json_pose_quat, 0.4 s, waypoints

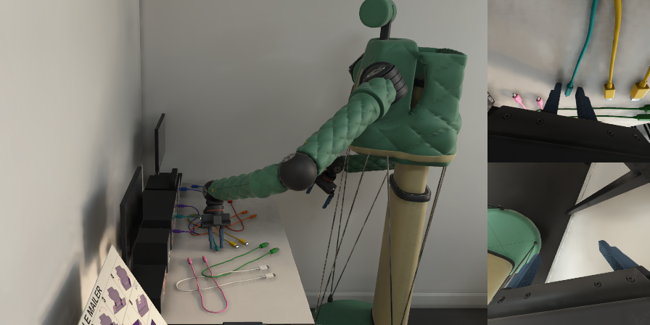R 246 -225 -5, 33 -15 -93, 68 -65 35, 110. L 654 397 16, -14 42 -90, -95 -32 0, 28. Base. Camera 413 2043 889, 9 -95 -31, -99 -11 4
{"right": {"position": [0.246, -0.225, -0.005], "rotation": [0.139, 0.900, 0.395, 0.121], "gripper": 0.110}, "left": {"position": [0.654, 0.397, 0.016], "rotation": [0.132, -0.792, 0.566, 0.184], "gripper": 0.028}, "base": [0.000, 0.000, 0.000]}

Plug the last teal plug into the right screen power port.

{"left": {"gripper": 0.000}}
